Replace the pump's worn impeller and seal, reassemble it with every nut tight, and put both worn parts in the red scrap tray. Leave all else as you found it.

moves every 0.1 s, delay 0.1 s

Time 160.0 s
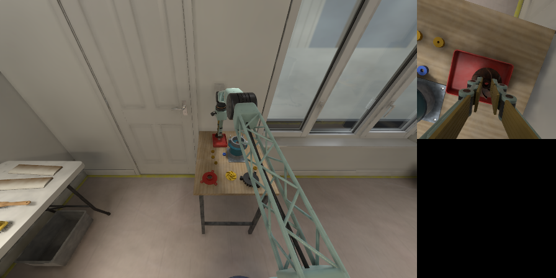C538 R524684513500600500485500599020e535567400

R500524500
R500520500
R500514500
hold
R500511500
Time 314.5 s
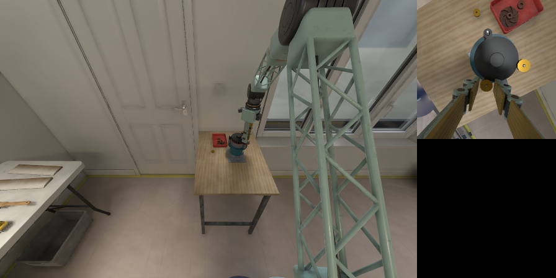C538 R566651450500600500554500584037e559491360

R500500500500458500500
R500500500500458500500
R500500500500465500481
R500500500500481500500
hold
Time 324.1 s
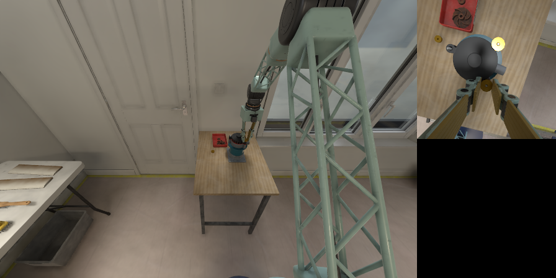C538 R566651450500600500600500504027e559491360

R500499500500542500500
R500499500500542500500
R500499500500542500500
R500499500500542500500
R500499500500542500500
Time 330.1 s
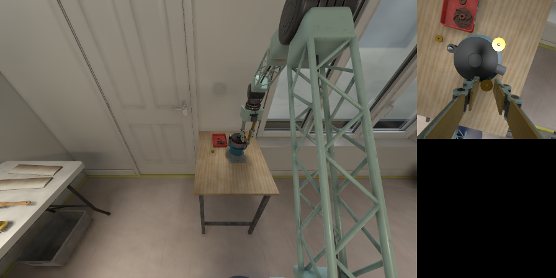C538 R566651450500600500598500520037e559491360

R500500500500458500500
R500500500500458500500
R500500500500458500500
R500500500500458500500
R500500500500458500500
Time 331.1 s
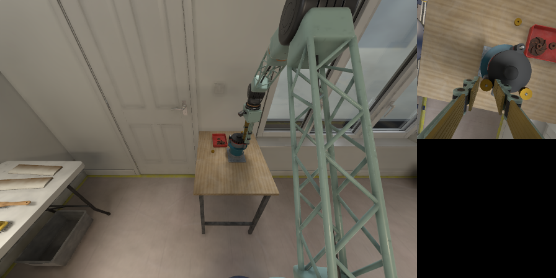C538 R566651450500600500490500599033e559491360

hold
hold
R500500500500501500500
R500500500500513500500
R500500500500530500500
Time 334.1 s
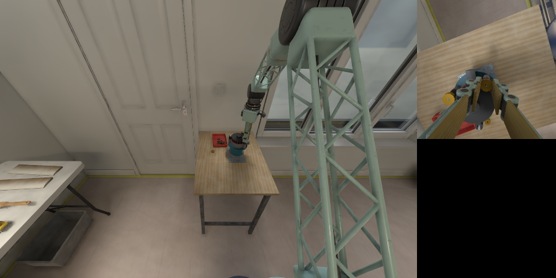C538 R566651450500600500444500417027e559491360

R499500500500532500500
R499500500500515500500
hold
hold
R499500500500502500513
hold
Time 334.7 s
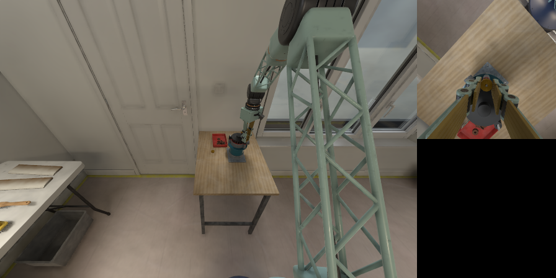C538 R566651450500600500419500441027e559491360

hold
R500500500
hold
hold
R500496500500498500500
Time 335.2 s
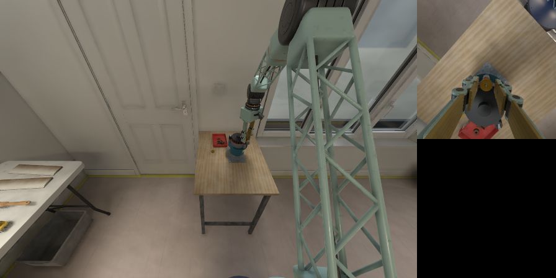C538 R566651450500600500418500442040e559491360

R499483500500494500500
R493472503500488500504
R475474509500476500500
R457487515499466500500
R444496520499461500500
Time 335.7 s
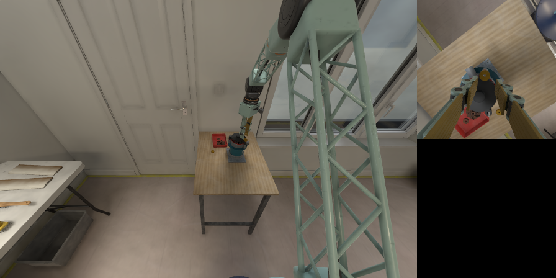C538 R559642452500600500435500424044e556487357

R440499521500460500500
R439501522500459501500
R440502522500460501500
R443505521501460501500
R447511519501460501500
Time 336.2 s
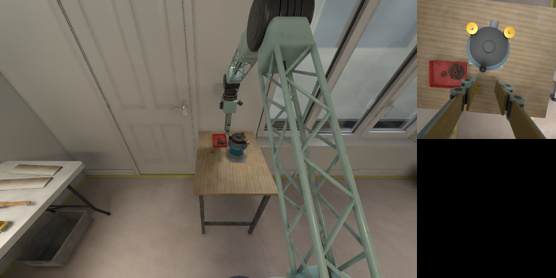C538 R529641463501600499502499400044e539495363

R455518516501460502500
R464527513501460502500
R473536509501460502500
R481545507501460502500
R489555505501461501500
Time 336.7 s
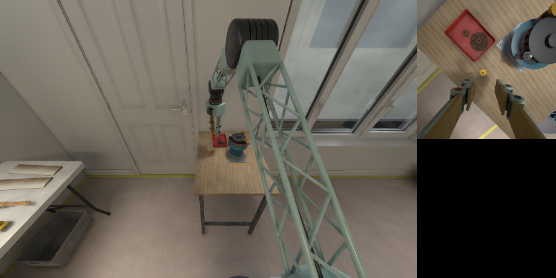C538 R509654471501600499568499427044e527506371

R495560502501461501500
R499562500501461501500
R501559500501464501500
R501548500502471501500
R501533500502480501500
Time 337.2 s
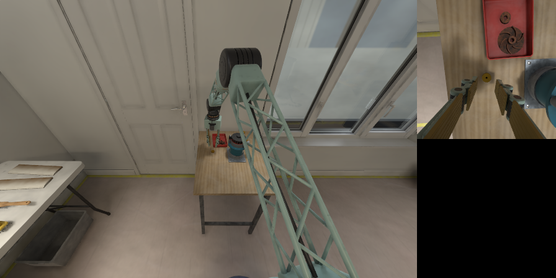C538 R507684471501600498599499486044e523524381

R501515499
R501504500501498501500
hold
R501500500500500500500
hold
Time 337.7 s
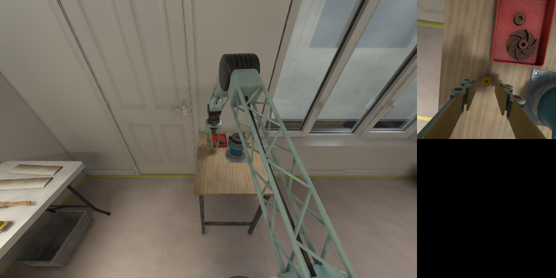C538 R507689472500600500600500499044e523528384

hold
hold
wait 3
R500508500
R500516500
R500521500
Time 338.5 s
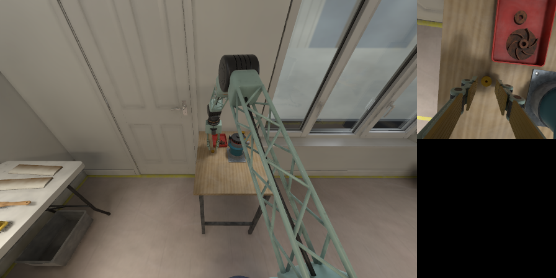C538 R508692471500600500600500499044e523528384

R500517500
R500513500
R500509501
hold
R500501500
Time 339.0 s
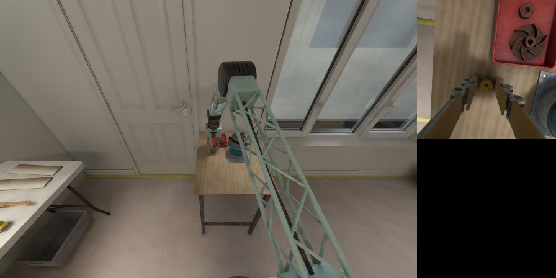C538 R508699472500600500600500499044e523534387

R500500500500500500474
hold
hold
hold
hold
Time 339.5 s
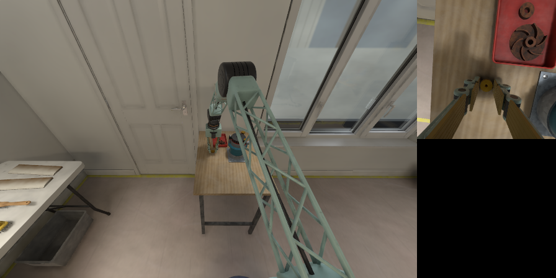C538 R508699472500600500600500499028e523534387

hold
hold
hold
R500485500
R500469500500498500500
R500457500500487500500
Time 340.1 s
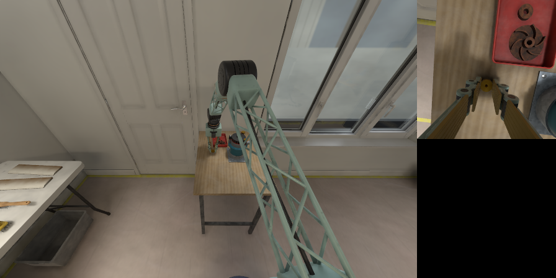C538 R508696471500600500600500499027e523533386

R500459499500475500500
R500460499499465500500
R500458500499461500500
R500460500499459499500
R500461500499459499500
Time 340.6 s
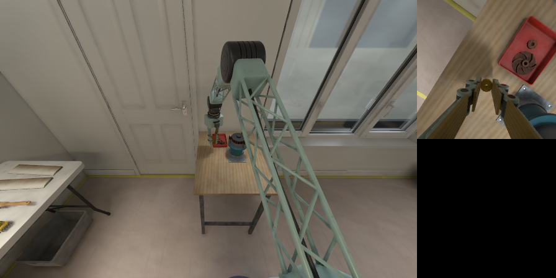C538 R508674472500600501587500550027e524519379

R501461500499459500500
R503462500499459500500
R506466499499459500500
R508469499500459500500
R512473498499459500500
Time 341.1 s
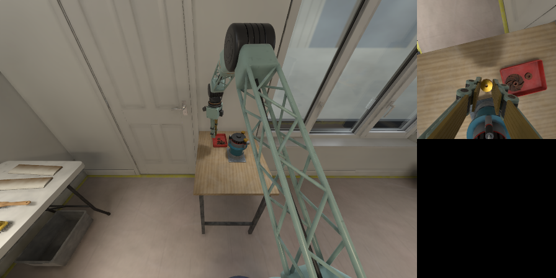C538 R509655471500600500530500595027e526509373

R516476498499459500500
R520480497499459500500
R522483496500460500500
R525486495500461500500
R527489495500461500500
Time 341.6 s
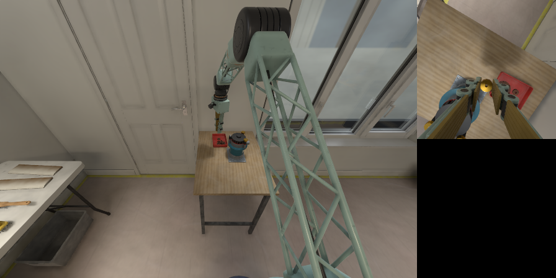C538 R518644469499600500458499591027e532501368

R531494495500462499500
R533496495500462499500
R534498494500462499500
R534502493499462500500
R526508495499468500500
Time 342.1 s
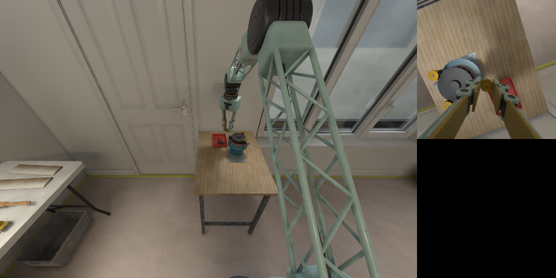C538 R535641466500600501410499543027e540496365

R514515497500479499500
R504516499500489498500
R500509500
hold
hold
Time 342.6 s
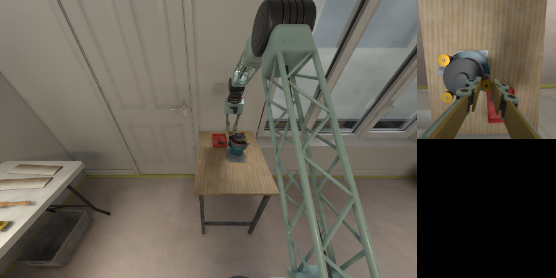C538 R540646465500600500401500517027e544498366

hold
R500500500
R500501500
R500503500
R500505500
R500505500
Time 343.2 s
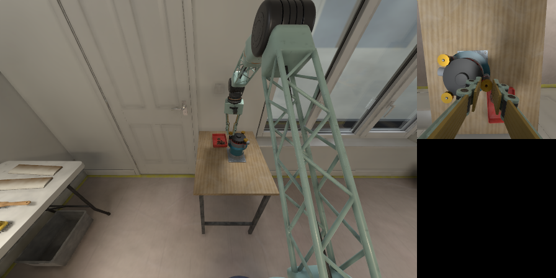C538 R540647465500600500401500517027e544498366

R500505500
R500506500
R500506500
R500506500
R500505500
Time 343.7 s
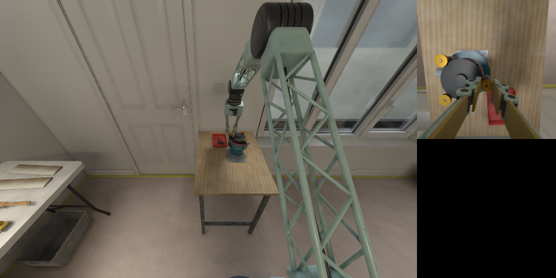C538 R540650465500600500401500517027e544499367

R500500500
hold
hold
hold
hold
hold
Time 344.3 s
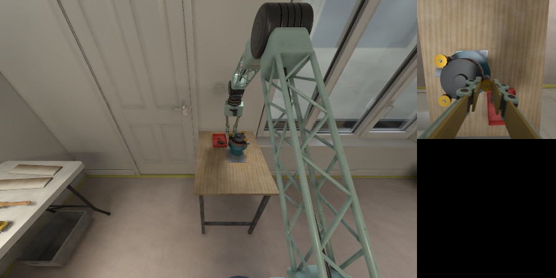C538 R540650465500600500401500517027e544499368

R500500501500517500500
R500501501500535500500
R500501501500543500500
R500501501500543500500
R500501501500543500500
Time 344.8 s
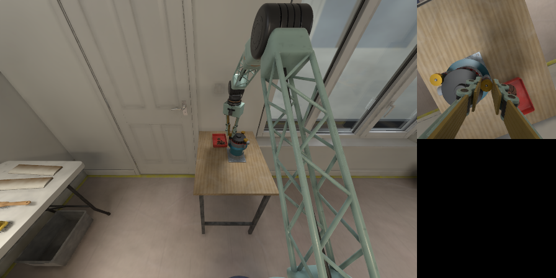C538 R540650465500600500420500560027e544500368

R500501501500543500500
R500501501500543500500
R500501501500543500500
R500501501500543500500
R500501501500543500500
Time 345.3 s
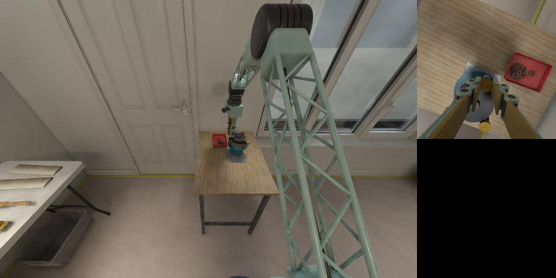C538 R540650465500600500484500599027e544500368

R500501501500543500500
R500501501500543500500
R500501501500543500500
R500501501500543500500
R500501500500543500500
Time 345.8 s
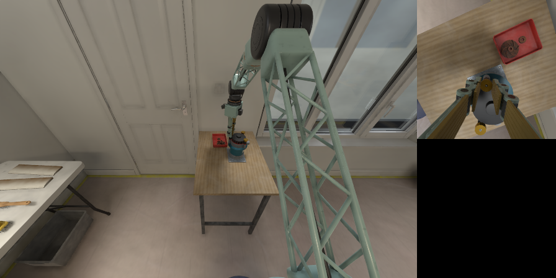C538 R540650465500600500558500581027e544500368

R500501500500543500500
R500501500500542500500
R500501500500542500500
R500501500500543500500
R500501500500543500500
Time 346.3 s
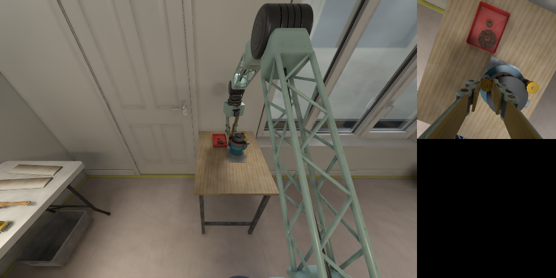C538 R540651466500600500598500518027e544500368

R500501500500543500500
R500501500500543500500
R500501500500543500500
R500501500500543500500
R500501500500543500500
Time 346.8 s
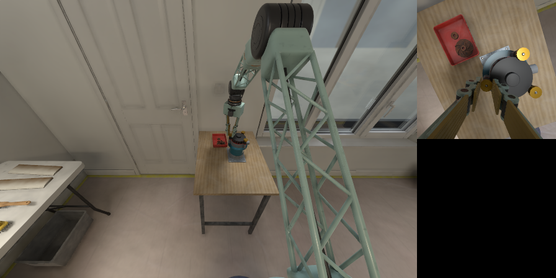C538 R540651465500600500582500443027e544500368

R500501500500543500500
R500501500500543500500
R500501500500542500500
R500501500499542500500
R499501500500543500500
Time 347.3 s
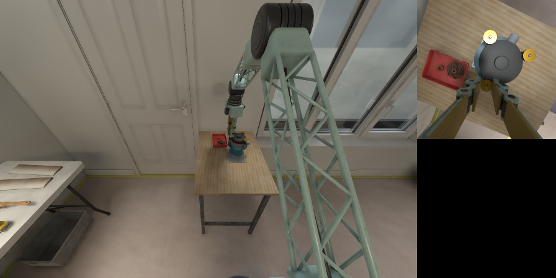C538 R540651465500600500520500402027e544500368

R499501500500543500500
R499501500500543500500
R500501500500543500500
R500501500500543500500
R499501500500543500500
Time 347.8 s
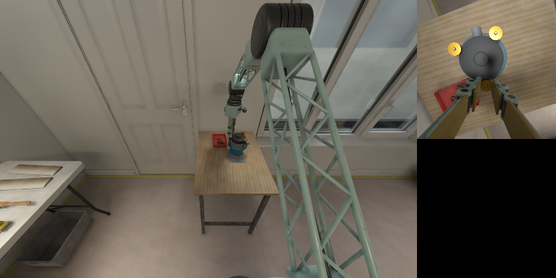C538 R540651465500600500445500416027e544500368

R499501501500543500500
R499501501500543500500
R500501501500538500510
R500501501500522500500
hold
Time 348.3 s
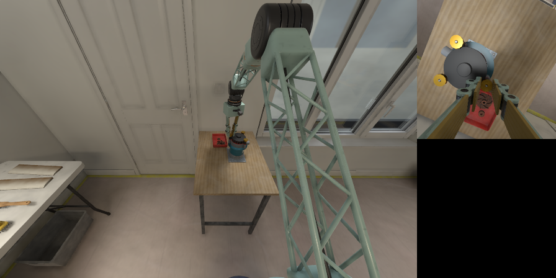C538 R540651465500600500404500474029e544500368

hold
R500499500500495500500
R500499500500480500500
R500500500500465500500
R500500500500458500500
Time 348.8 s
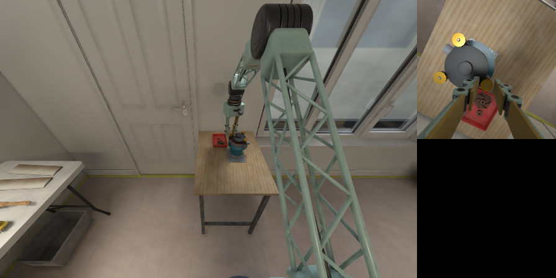C538 R540651465500600500409500458037e544500368

R500500500500457500500
R500500500500457500500
R500500500500458500500
R500500500500458500500
R500500500500458500500
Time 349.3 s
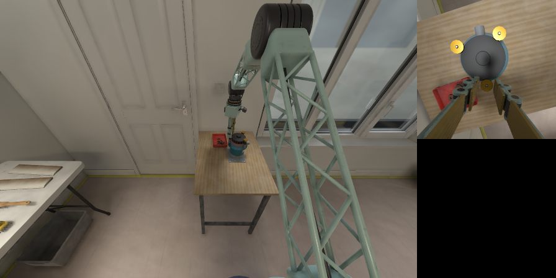C538 R540651465500600500464500407037e544500368

R500500500500458500500
R500500500499458500500
R500500500499458500500
R500500500500458500500
R500500500500458500500
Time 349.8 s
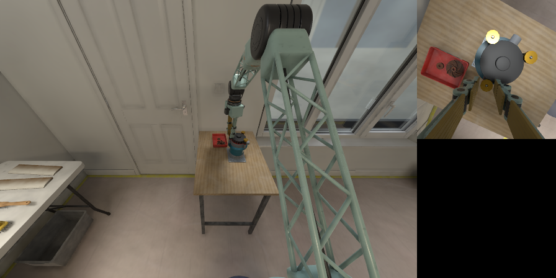C538 R540651465500600500539500408037e544500368

R500500500500458500500
R500500500500458500500
R500500500500458500500
R500499500500458500500
R500501500500458500500
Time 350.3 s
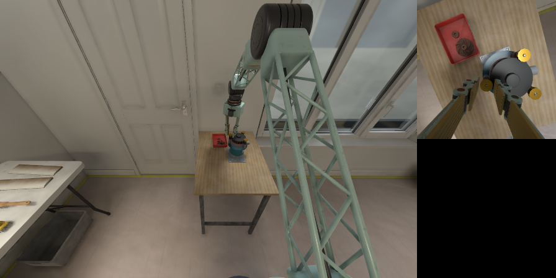C538 R540651466500600500592500460037e544500368

R500500500500457500500
R500500500500457500500
R500500500500458500500
R500500500500458500500
R500500500500458500500
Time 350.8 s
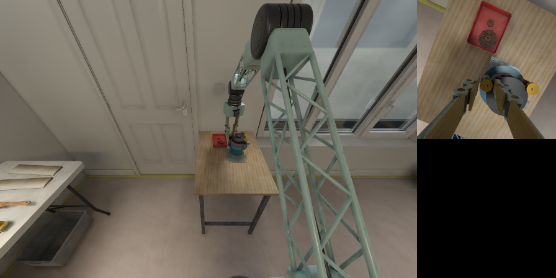C538 R540651465500600500594500535037e544500368

R500500500500458500500
R500500500500458500500
R500500500500458500500
R500500500500458500500
R500500500500458500500
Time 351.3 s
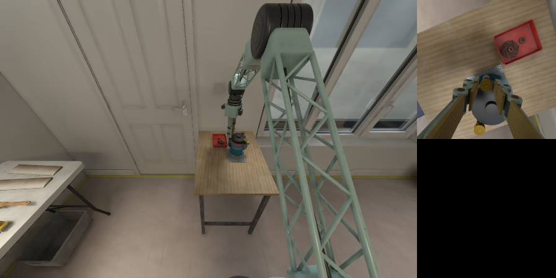C538 R540651465500600500543500590037e544500368

R500500500500458500500
R500500500500458500500
R500500500500465500481
R500500500500481500500
hold
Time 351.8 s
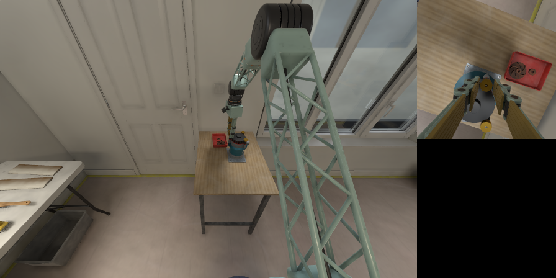C538 R540651465500600500476500597029e544500368

hold
hold
hold
R500500500500508500500
R500500500500524500500
R500500500500537500500
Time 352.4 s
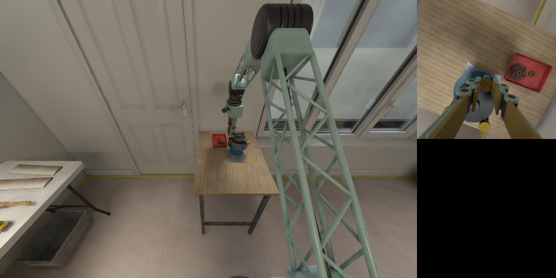C538 R540651465500600500479500598027e544500368

R500500500500542500500
R500500500500542500500
R500500500500542500500
R500500500500542500500
R500500500500543500500
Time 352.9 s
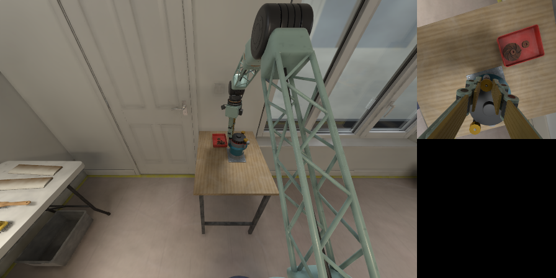C538 R540651465500600500548500588027e544500368

R500500500500543500500
R500500500500542500500
R500500500500542500500
R500500500500542500500
R500500500500542500500
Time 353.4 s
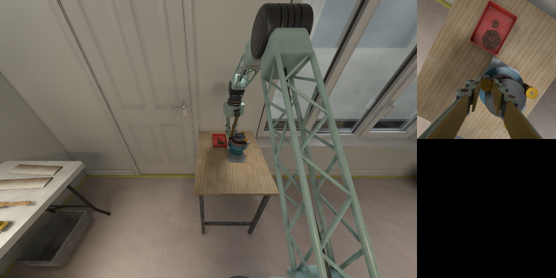C538 R540651465500600500596500530027e544500368

R500500500500542500500
R500500500500542500500
R500500500500542500500
R500500500500543500500
R500500500500543500500
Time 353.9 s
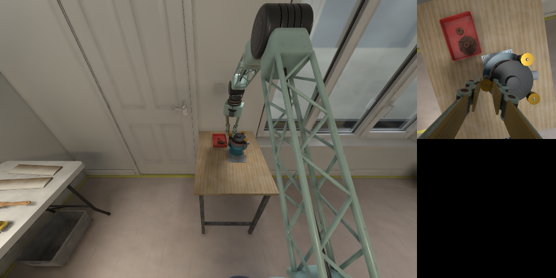C538 R540651465500600500590500456027e544500368

R500500500500542500500
R500500500500542500500
R500500500500542500500
R500500500500542500500
R500500500500542500500
